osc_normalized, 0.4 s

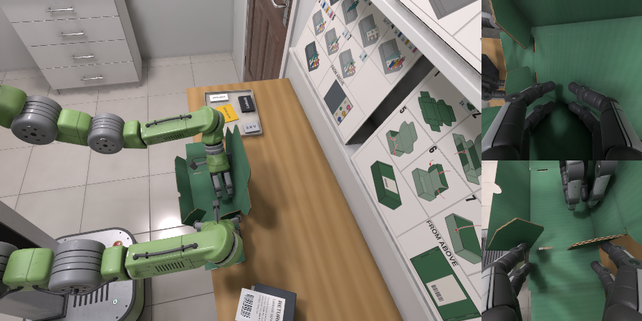R 613 -94 31, 2 55 -84, 100 -4 0, 111, tips 18 -58 148, 18 69 145, -18 58 148, -18 -58 148. L 654 21 26, 7 -56 -83, -6 82 -56, 19, tips 18 17 147, 18 -18 147, -18 -18 147, -18 20 147. Base. Camera 584 -444 862, 15 57 -81, 98 -21 4

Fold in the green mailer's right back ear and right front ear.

[0.030, -0.340, 0.000, 0.000, 0.000, 0.000, -0.73, 0.000, -0.018, -0.007, 0.000, 0.024, -0.003, 0.000, 0.012, -0.007, 0.000, -0.020, -0.003, 0.000, 0.002, 0.000, 0.000, 0.000, 0.000, 0.56, 0.007, -0.009, 0.000, 0.000, 0.000, 0.000, 0.000, 0.000, 0.000, 0.000, -0.006, 0.001, 0.000, 0.001, -0.001]
